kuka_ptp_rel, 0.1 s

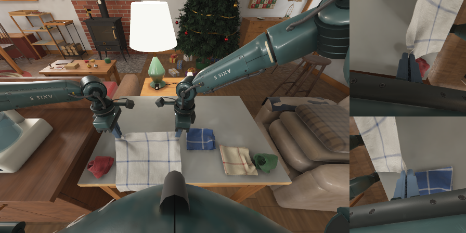R joints 117 8 -135 97 -53 45 -28, 429 -13 903, -5 14 -99, 100 1 -5, 2. L joints 97 53 -109 108 -86 75 -36, 425 228 903, -5 -5 -100, -100 -1 5, 2. Torso joints 389. Base. Head 0 45. Camera 111 0 1320, 71 0 -71, 0 -100 0

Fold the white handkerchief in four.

R: PTP_REL {A1 -2.18, A2 0.15, A3 0.75, A4 -2.53, A5 -1.61, A6 0.90, A7 -0.57}
R: GRIP(2.9)
L: PTP_REL {A1 -0.86, A2 -1.14, A3 -0.13, A4 -2.41, A5 -0.47, A6 -1.03, A7 -1.12}
L: GRIP(3.0)
SET_torso({t1 1.6})
